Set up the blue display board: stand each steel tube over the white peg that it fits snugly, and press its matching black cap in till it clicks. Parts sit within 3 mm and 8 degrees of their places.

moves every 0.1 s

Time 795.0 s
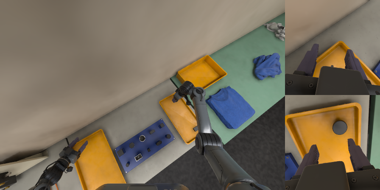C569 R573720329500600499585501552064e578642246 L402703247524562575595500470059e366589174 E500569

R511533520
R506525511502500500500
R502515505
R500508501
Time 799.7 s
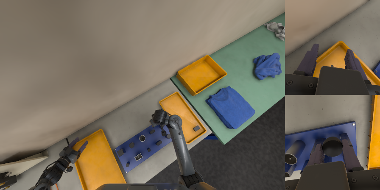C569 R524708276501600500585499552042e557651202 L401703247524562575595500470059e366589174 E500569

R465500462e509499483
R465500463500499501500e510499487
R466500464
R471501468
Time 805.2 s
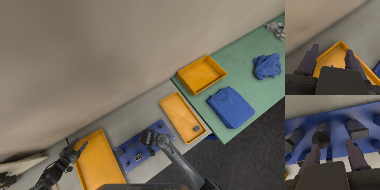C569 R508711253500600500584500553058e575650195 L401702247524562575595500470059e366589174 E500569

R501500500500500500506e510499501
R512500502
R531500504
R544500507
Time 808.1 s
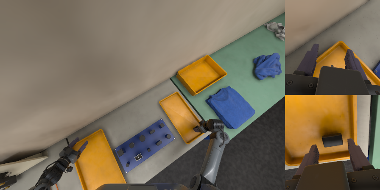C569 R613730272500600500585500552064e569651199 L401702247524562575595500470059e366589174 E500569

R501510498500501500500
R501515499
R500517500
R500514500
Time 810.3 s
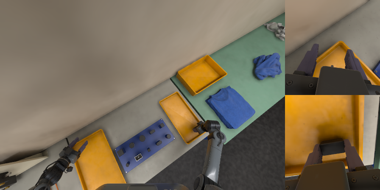C569 R613738271500600500586500551049e573651199 L401702247524562575595500470059e366589174 E500569

R496474499
R491464497
R482460493
R474462489499500500500
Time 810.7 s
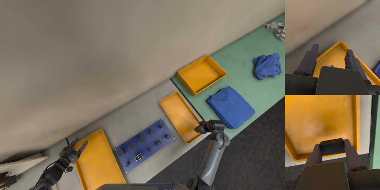C569 R610725270500600501586500551049e562651197 L402703247524562575595500470059e366589174 E500569

R464473484
R457484481
R453493480
R452498480500499500500
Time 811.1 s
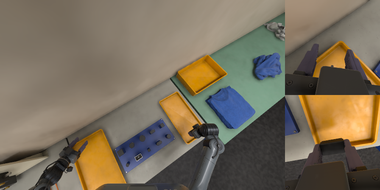C569 R591715262500600500586500551049e551647184 L401702247524562575595500470059e366589174 E500569

R452500480
R451501479
R451501480
R451501480
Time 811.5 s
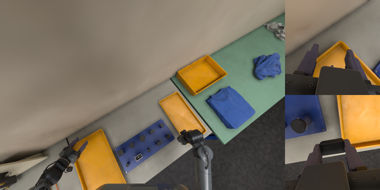C569 R570715252501600500585499552049e563641166 L401702247524562575595500470059e366589174 E500569

R450501480
R450501480
R450501480
R451500480500499501500
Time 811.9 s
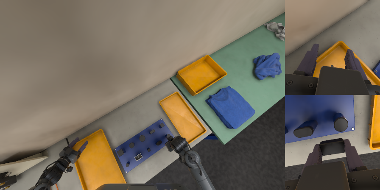C569 R548715243501600500585499552049e589637166 L402703247524562575595500470059e366589174 E500569

R451500479
R451501479
R452501480
R452501480
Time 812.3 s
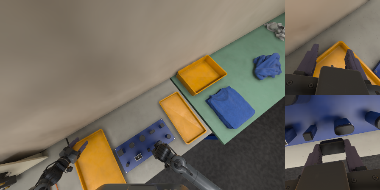C569 R526715234501600500585499553049e600640186 L402703247524562575595500470059e366589174 E500569

R452501479
R452501480
R456501483
R462501485
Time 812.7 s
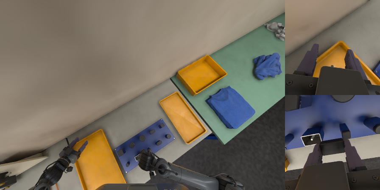C569 R506715224501600500585499553049e592647202 L401702247524562575595500470059e366589174 E500569

R471502488
R480504491
R489505496
R495505498
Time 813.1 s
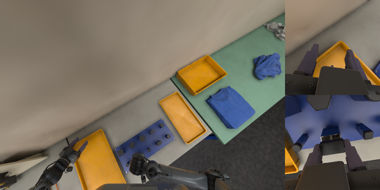C569 R496717220500600500585500553049e584649205 L401702247524562575595500470059e366589174 E500569

R499503499500499500500
R500501500
hold
hold
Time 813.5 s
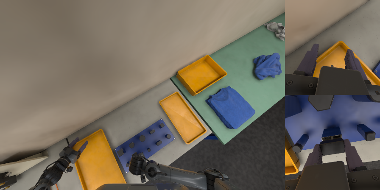C569 R495717220500600500584500554049e584650205 L401702247524562575595500470059e366589174 E500569

R500503500500500501500
R500506500
R501507500
R500506500
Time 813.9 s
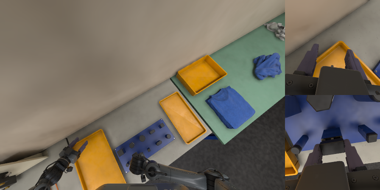C569 R496720220500600500584500554049e584650205 L401703247524562575595500470059e366589174 E500569

R500505500
R500505500
R500506500
R500507500
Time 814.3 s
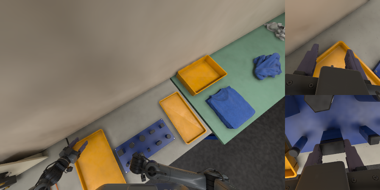C569 R496722220500600500584500554049e583650204 L401703247524562575595500470059e366589174 E500569

R500507500
R500507500
R500508500
hold
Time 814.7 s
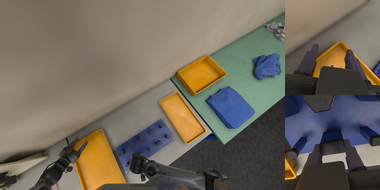C569 R495723220500600500584500554049e583650205 L402703247524562575595500470059e366589174 E500569

hold
R500502500
R500498500
R500497500
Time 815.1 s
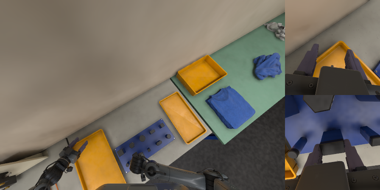C569 R495723220500600500584500554049e583650205 L401703247524562575595500470059e366589174 E500569

hold
hold
R500499501
R500501501499501500516
hold
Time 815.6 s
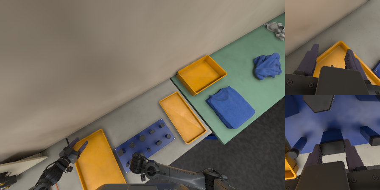C569 R495723220500600500585500553049e583650204 L402702247524562575595500470059e366589174 E500569

hold
hold
R500501499500500500500
hold
